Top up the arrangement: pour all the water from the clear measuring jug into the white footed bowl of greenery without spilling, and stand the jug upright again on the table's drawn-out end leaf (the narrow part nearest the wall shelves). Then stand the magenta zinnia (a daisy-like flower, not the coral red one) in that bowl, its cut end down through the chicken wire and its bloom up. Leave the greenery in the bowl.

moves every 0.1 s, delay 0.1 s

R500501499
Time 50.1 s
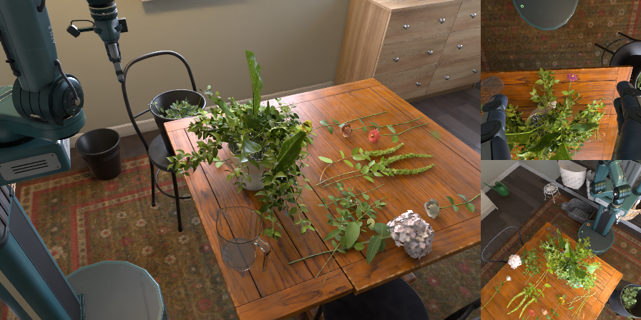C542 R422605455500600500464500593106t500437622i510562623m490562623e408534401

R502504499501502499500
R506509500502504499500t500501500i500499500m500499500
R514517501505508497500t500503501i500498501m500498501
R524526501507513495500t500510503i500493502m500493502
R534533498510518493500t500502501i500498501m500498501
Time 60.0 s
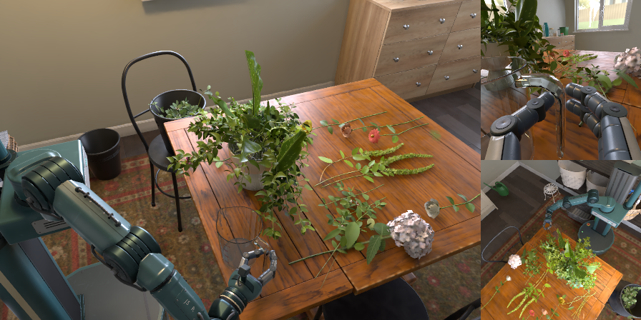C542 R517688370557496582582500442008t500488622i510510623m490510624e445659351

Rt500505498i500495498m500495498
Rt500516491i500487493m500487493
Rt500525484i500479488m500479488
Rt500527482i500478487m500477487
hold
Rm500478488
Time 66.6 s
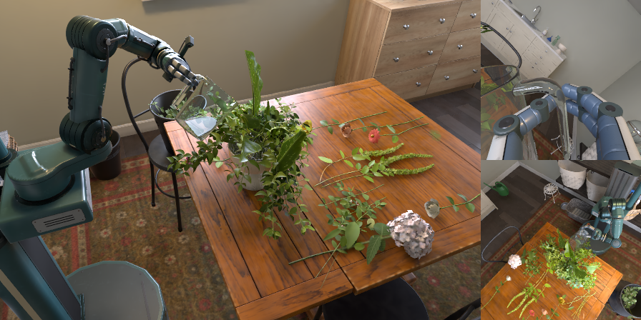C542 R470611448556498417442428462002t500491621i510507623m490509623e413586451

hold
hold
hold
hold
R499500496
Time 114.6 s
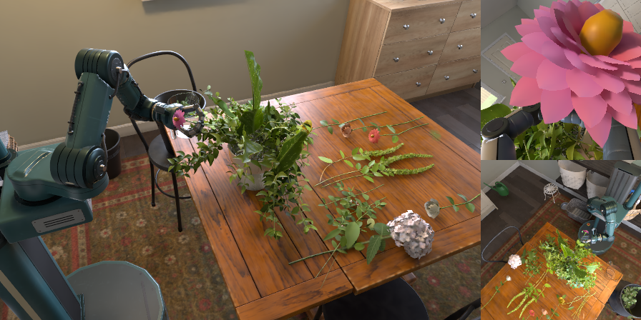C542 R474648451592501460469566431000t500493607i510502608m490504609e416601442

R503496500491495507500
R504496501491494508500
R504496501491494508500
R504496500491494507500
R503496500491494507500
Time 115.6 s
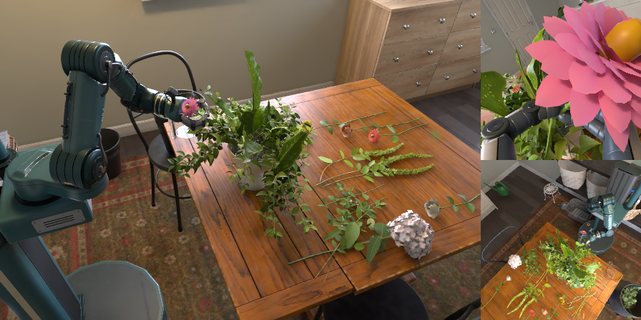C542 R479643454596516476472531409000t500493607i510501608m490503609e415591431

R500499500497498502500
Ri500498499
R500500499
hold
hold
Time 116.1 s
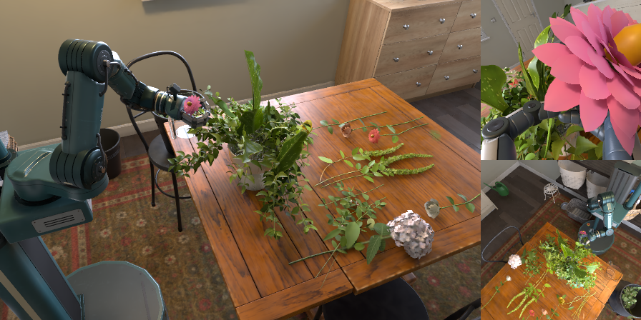C542 R479643454596519478474525407000t500493607i510501608m490503609e415590429

R500502498
R500503498501500501500
R501504498
R502505497501499501500
R504507497501499501500
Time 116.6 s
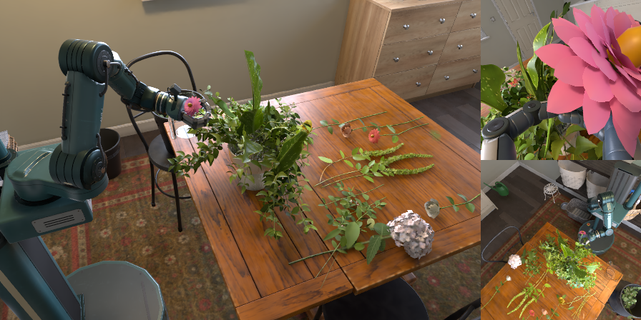C542 R480643454596520478474526407000t500493607i510501608m490503609e415590429

R504508497502500501500
R504509496502500502500
R504509496
R504508496502499501500m500493495
R504508497502499501500
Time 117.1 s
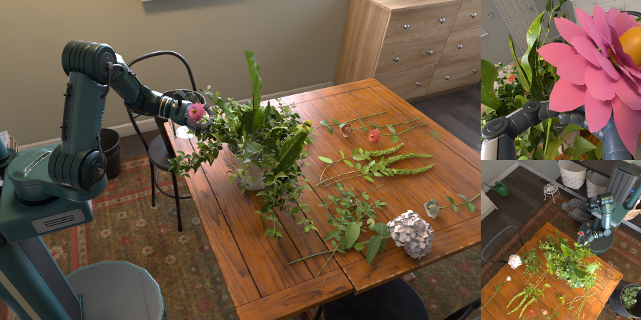C542 R482647453595522480474527407000t500493607i510501608m490503609e417591429

R503507497
R503506497501500501500
R502505497
R501504498501500501500
hold
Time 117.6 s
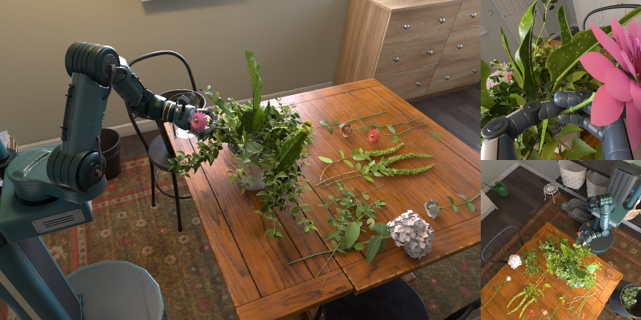C542 R484651452595524481474529408000t500493607i510501608m490503608e418592429

hold
hold
hold
hold
Rt500502500m500496497
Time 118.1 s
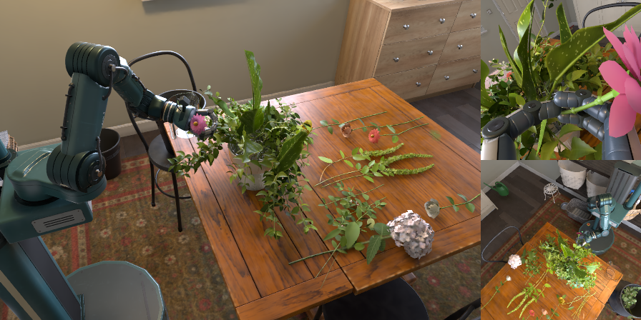C542 R484651451595525481474529408000t500493607i510501608m490502608e418592429

Rt500501500i500499500m500499499
Rt500499500i500501500m500501500
Rt500497500i500503500m500502500
Rt500496500i500504500m500503500
Rt500495501i500506500m500506500
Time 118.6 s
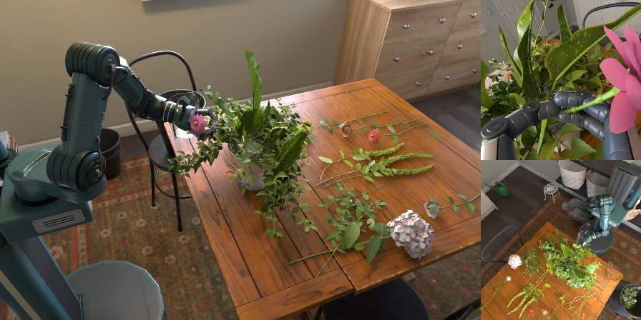C542 R484651451595525481474529408000t500492607i510502608m490504609e418592429

Rt500487501i500516501m500515500
Rt500487501i500517501m500516501
hold
Ri500508500m500507500
hold
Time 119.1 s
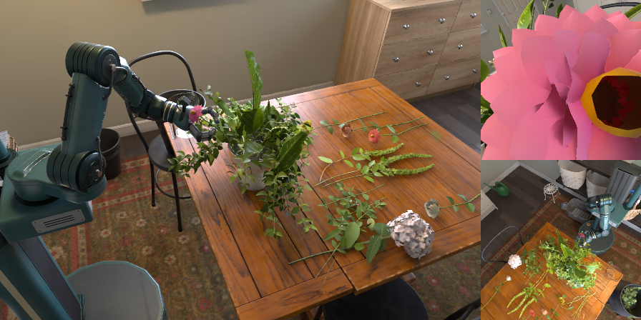C542 R484651451595525481474529408026t500478608i510519609m490519609e418592429

hold
hold
hold
Ri500501500m500501500
R497501499500500499500
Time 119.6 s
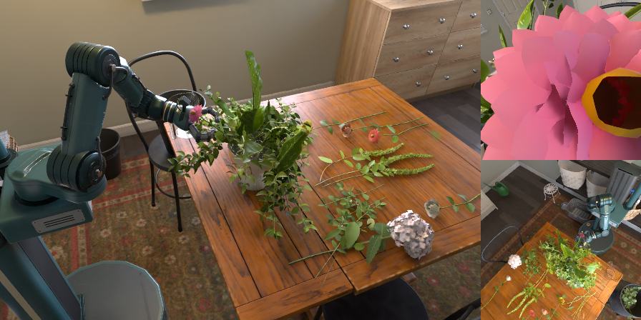C542 R484651451595525481474529408032t500476608i510522609m490522609e418592429

R494501500499500498500t500497500i500503500m500503500
R489502502497501496500
R484503504496502495500t500495500i500504500m500504500
R478503506496503494500i500504500m500504500
R474502507495503493500t500496500i500504500m500504500
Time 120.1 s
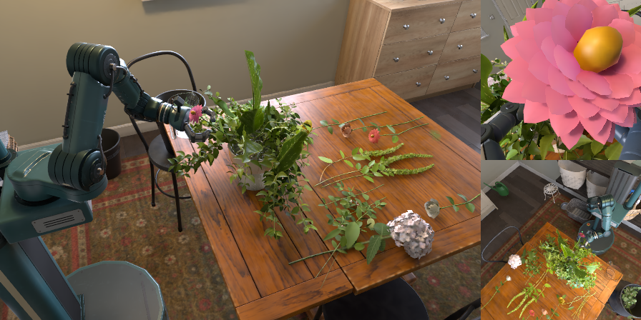C542 R480651453596520479474527407038t500473608i510525609m490525609e417594433

R471501509495503494500i500503500m500503500
R470501510496503494500t500497500i500503500m500503500
R472501509497502495500
R477500507497502496500t500498501i500502501m500502501
R484500505498502497500
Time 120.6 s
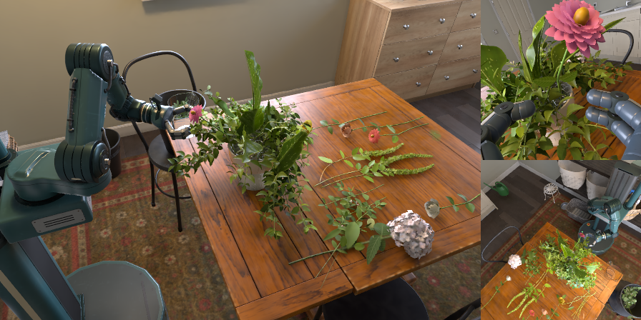C542 R465651458596507474473523407047t500469608i510530609m490530609e410598444

R490501502499501498500
R495501500
hold
hold
R499496499500501501500
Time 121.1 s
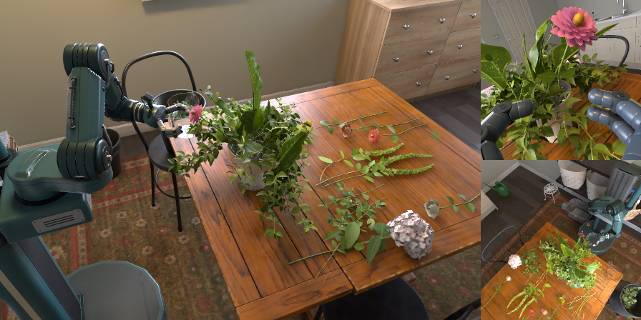C542 R461651459596503472472521406049t500467609i510531610m490531610e407600447

R498489500501501502500
R497480500503502505500
R497472500504503507500
R501465500506505510500
R506462499507506513500
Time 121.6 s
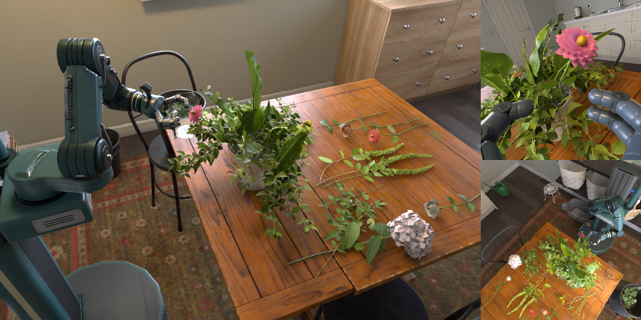C542 R460643460595511469468522408049t500467609i510531610m490531610e407593441

R513462497509507515500
R520464495510508517500
R528470494510508518500
R534476494510508518500
R540484494510508517500
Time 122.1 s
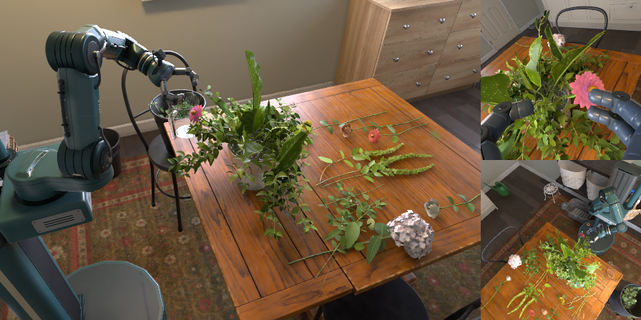C542 R468625459581544462448524418049t500467609i510531610m490531610e412584426

R545491494510507517500
R547498493508506515500
R545504493507505512500i500501501m500501501
R541510493506504509500
R537514492504503507500t500499501
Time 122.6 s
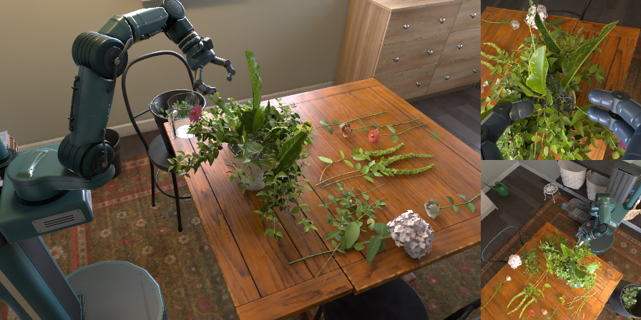C542 R491621456559571462431519430050t500467609i510532610m490532610e425588431

R531515493503502505500
R524513494502501503500
R516509495501501501500
R510506496501501501500
R504504498
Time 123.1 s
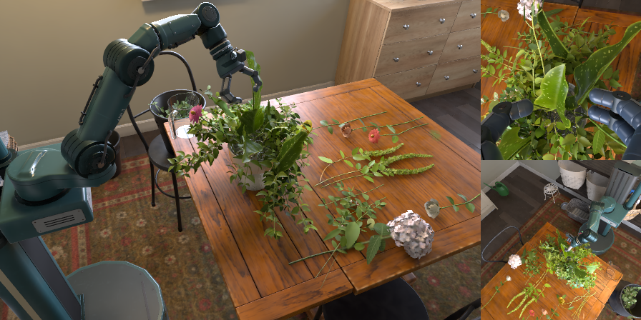C542 R506627453550578463427515434051t500467610i510532611m490532611e436594435

hold
hold
hold
R500503497
R502505496
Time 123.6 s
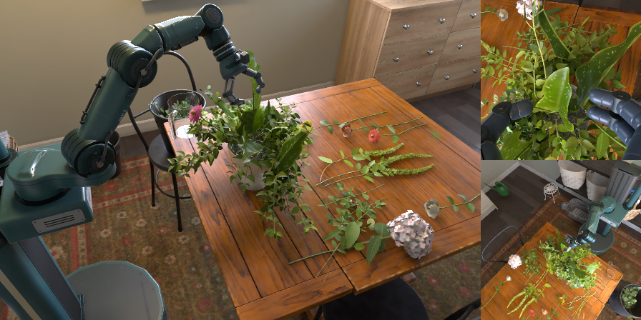C542 R508628453549579463427515434051t500467610i510532611m490532611e437595436

R505509495
R507512494
R508514492e507507496
R509515491
R507514492
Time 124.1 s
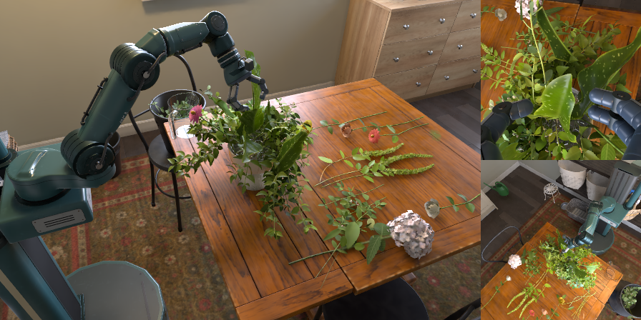C542 R511632451549579463426515434051t500467610i510532611m490532611e440597434

R503512493
R499509494
R495506494
R491504493500501500500
R489503493
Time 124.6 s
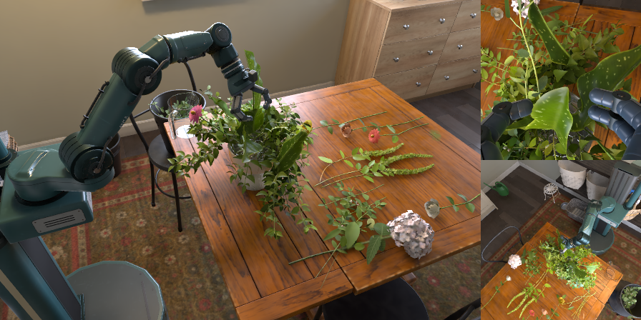C542 R513638448550579463427515434051t500467610i510532611m490532611e440597432

R488502494500501500500
R487503494500501500500t500501499
R487502494500502500500i500499499m500499499
R487502495t500502499i500499500m500499500
R487503496500501500500t500502500i500498500m500498500
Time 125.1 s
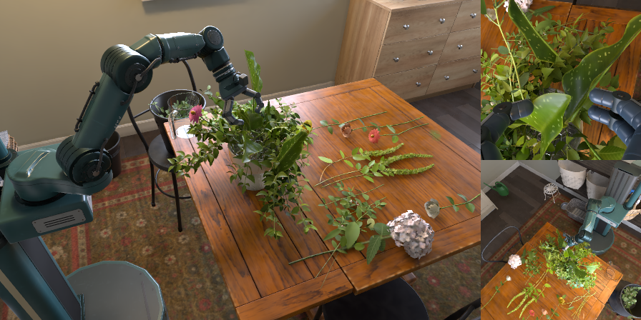C542 R507639445549579462425516436050t500467610i510532611m490532611e436594428

R487503496500502500500t500502499i500497499m500497499
R488502496t500501500i500499499m500499499
R490502497t500502500i500498499m500498499
R493502497t500499501i500501500m500501500
R495501498t500502499i500498499m500498499
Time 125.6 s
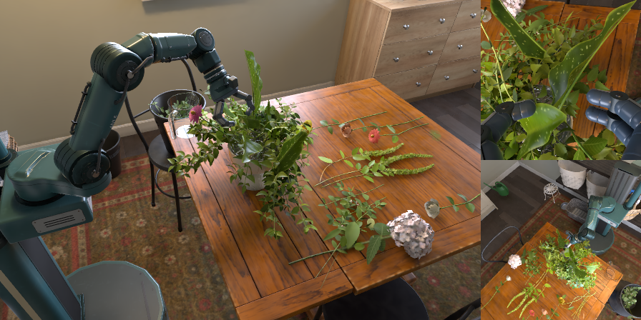C542 R501640444548578461424516437046t500470609i510530610m490530610e432592425

Rt500501499
Rt500500499
R499501499501501500500t500500499i500499500m500499500
hold
R499501499500500500500t500501500
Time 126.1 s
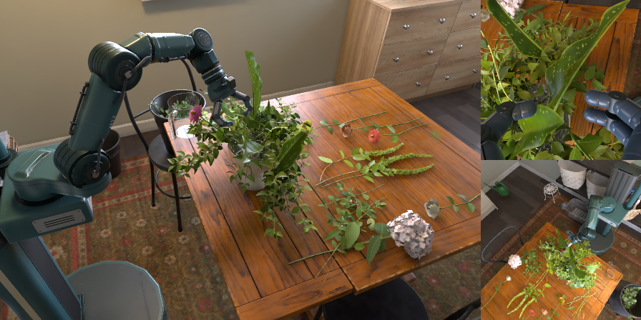C542 R500640444548579461424516438043t500470608i510528609m490528609e432591425

R499500499t500500501i500501500m500501500
R499497499
R499493499t500498500i500502500m500502500
R499487500
R499481501t500497500i500504502m500504502
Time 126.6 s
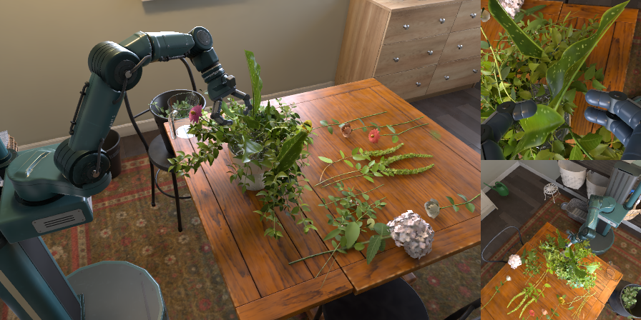C542 R499638444548579461424516438044t500470609i510529609m490529609e432591425

R497474501499499499500t500497502
R494469502499497499500i500503503m500503503
R489465502498494498500t500496505i500504505m500504505
R484464502497492497500
R479463502496490496500t500494508i500504507m500504507
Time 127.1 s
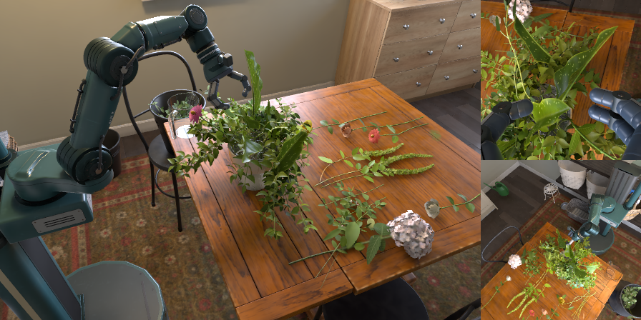C542 R497624445551577462427516434053t500466611i510534612m490534612e429588425

R475464502495489495500t500497504i500502503m500502503
R471466500495489495500t500494507i500507507m500507507
R468470498495490496500t500498502i500502502m500502502
R468476495496491497500t500493503i500509504m500509504
R471481495497493498500t500498502i500501502m500501502
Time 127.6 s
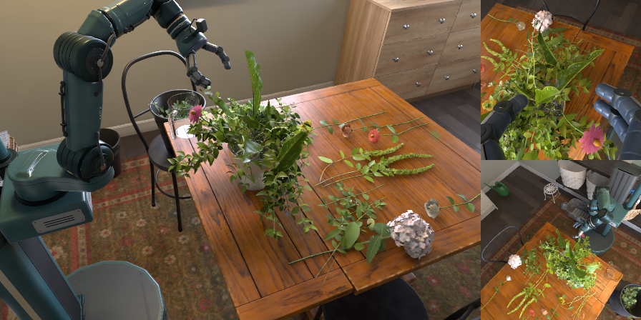C542 R484604447564570467442515420069t500458620i510541621m490541621e417583419

R478487495498495498500t500493502i500507502m500507502
R486493497499497499500t500495501
R493498498
Rm500501500
hold
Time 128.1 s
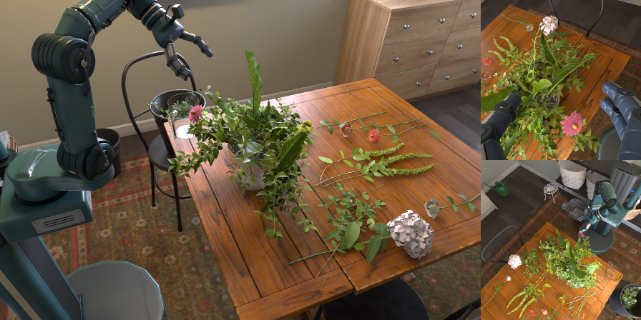C542 R474598445568567471450514414083t500451622i510548623m490548623e412581413

hold
hold
hold
hold
hold
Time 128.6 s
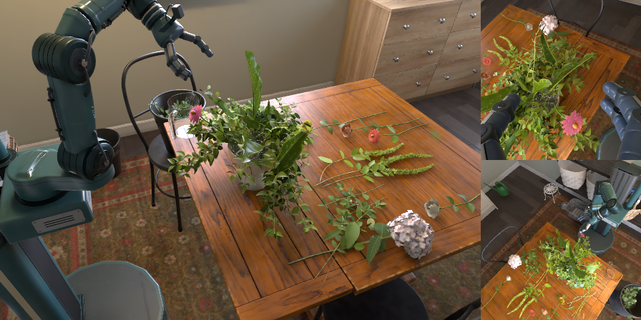C542 R474598445568567471450514415084t500450622i510549623m490548623e412581413

hold
hold
hold
hold
hold
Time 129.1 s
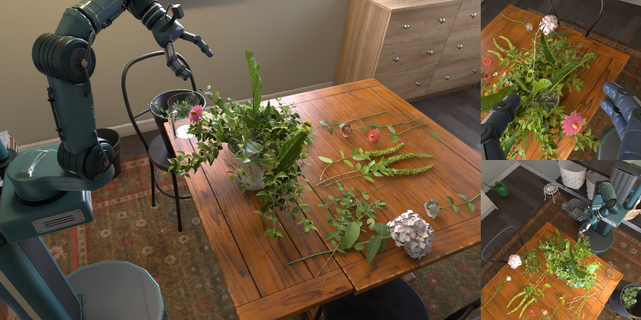C542 R474598445568567471450514415084t500450622i510549623m490548623e412581413

hold
hold
hold
hold
hold
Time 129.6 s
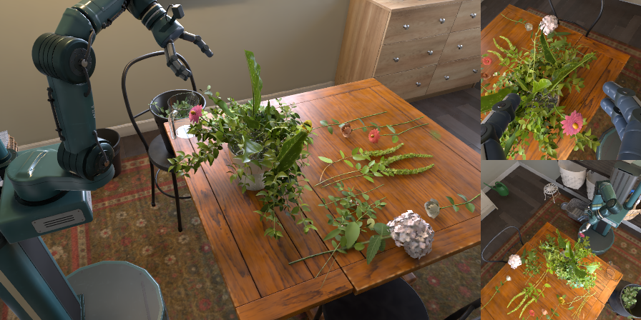C542 R474598445568567471450514415084t500450622i510549623m490548623e412581413

done
